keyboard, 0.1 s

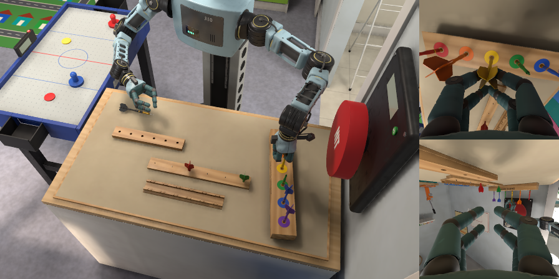R -239 1021 910, 65 18 -74, 75 0 66, 15, tips 18 -16 131, 19 16 131, -19 16 131, -19 -16 131. L 248 996 648, 1 100 6, 4 6 -100, 0, tips 19 7 128, 19 -7 130, -19 -6 130, -19 3 130. Base. Camera 1142, 0 81 58, 100 0 0

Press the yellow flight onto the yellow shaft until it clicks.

L> r2
